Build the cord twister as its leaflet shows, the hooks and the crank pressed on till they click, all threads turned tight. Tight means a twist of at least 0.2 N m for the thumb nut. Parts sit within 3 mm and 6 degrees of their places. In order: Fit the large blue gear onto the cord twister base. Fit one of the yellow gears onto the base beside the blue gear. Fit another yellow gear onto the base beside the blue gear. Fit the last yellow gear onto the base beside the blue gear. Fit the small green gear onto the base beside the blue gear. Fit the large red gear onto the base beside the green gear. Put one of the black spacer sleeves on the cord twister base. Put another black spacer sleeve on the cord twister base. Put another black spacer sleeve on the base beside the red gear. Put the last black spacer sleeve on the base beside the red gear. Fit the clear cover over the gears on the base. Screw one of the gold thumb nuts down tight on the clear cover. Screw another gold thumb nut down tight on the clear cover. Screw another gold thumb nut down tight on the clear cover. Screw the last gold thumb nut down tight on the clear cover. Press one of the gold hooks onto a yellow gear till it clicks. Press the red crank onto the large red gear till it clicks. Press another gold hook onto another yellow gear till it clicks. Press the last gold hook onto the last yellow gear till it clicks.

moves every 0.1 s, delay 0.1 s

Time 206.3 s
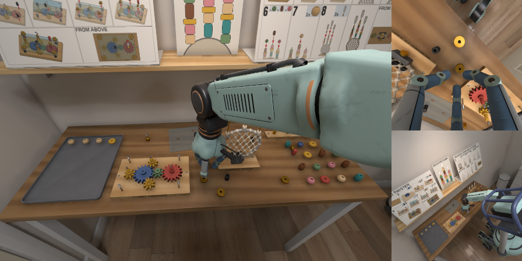C542 R511612326500600501404500474028t500478647i519511646m481511647e547518254 E497542

R510503500500496499500
R509503500500496500500
R509503500500496500500
R509503500500496500500
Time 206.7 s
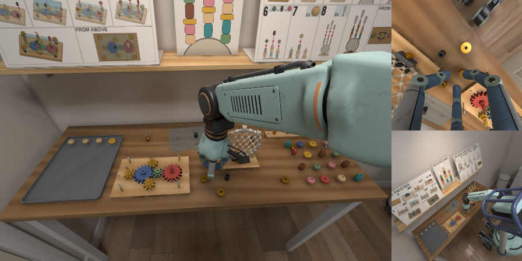C542 R515614326500600501406500467029t500478647i519511646m481511647e548518253 E497542

R509503500500496500500
R509504500500496500500
R509504500500496500500
R509503500500496500500
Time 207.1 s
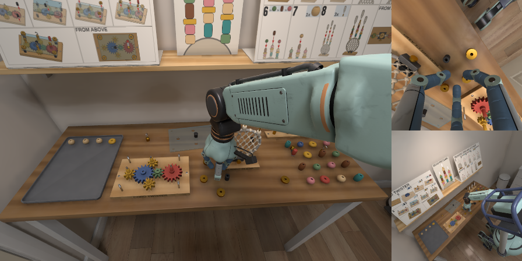C542 R519615326500600501408500462029t500478647i519511646m481511647e548517253 E497542

R509503500500495500500
R509503501500495499500
R509504501500496499500
R509504501500496500500
